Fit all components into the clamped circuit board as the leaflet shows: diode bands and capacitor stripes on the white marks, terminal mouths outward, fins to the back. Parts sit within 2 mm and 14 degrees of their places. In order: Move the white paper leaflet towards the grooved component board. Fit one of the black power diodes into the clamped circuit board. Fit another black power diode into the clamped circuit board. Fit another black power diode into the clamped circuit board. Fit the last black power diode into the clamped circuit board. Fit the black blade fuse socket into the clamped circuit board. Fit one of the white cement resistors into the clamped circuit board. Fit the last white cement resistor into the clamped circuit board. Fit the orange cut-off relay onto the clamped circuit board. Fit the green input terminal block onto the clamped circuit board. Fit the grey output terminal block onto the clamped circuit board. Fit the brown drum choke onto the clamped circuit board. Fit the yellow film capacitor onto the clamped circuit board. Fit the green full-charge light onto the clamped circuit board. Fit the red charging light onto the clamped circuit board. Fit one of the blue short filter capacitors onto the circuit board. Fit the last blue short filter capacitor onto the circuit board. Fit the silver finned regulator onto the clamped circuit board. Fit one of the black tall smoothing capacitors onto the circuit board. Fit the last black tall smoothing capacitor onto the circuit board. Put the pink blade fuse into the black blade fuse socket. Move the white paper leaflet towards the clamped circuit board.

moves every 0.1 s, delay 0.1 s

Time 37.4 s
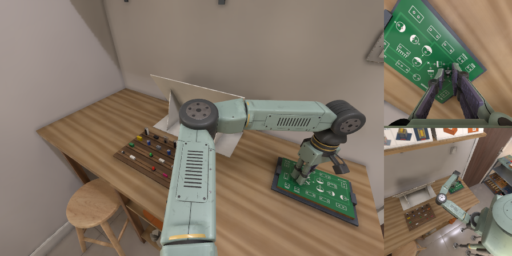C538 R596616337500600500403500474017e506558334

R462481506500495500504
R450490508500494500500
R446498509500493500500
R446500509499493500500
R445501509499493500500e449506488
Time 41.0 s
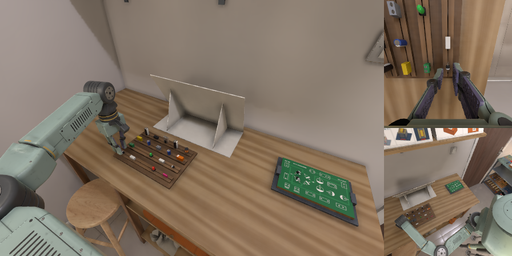C538 R428617372500600500448500415021e421566283

R500505500
R500510500
R500510500
R500507500
hold
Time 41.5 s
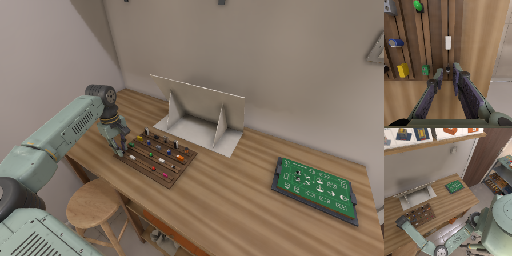C538 R428620373500600500448500415021e420567283

R500501500
R500500500500500500479
hold
hold
hold
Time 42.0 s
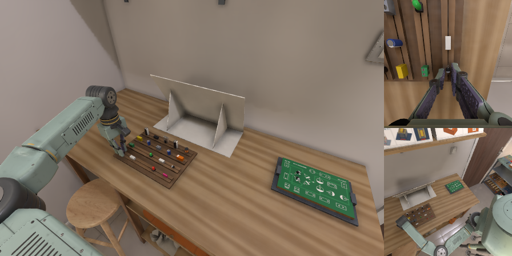C538 R428621373500600500448500415014e420568283

hold
hold
hold
hold
R500498500
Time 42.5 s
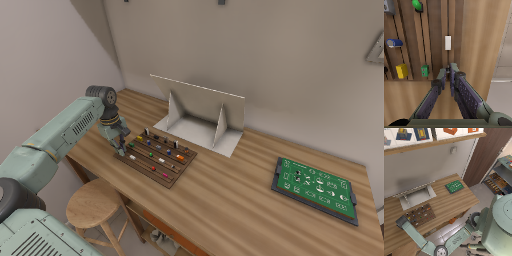C538 R428621373500600500448500415008e420568283

R500494500
R500485500
R503478499500499500500
R515474493500494500500
R530474486500488500500
